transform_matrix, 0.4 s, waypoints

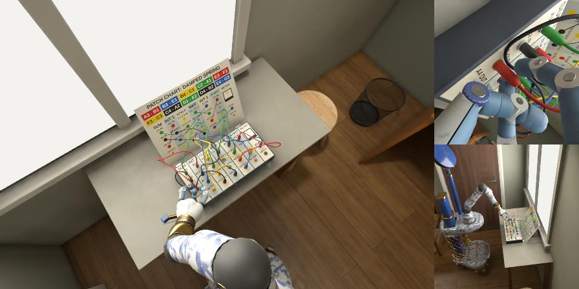R 527 -42 71, 55 -56 -63, 44 -44 78, 26, tips 0 28 102, 15 9 146, -15 9 147. Base. Camera 332 14 995, 30 -22 -93, -58 -82 1
matrix: 0.711 0.444 0.546 0.527 0.704 -0.443 -0.555 -0.042 -0.005 0.779 -0.627 0.071; gripper: 0.026; thumb: 0.000 0.028 0.102; index: 0.015 0.009 0.146; middle: -0.015 0.009 0.147
base: 0.000 0.000 0.000

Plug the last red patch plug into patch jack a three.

matrix: 0.710 0.444 0.546 0.493 0.704 -0.443 -0.555 -0.008 -0.005 0.779 -0.627 0.153; index: 0.014 0.009 0.146; middle: -0.016 0.009 0.146
base: 0.000 0.000 0.001
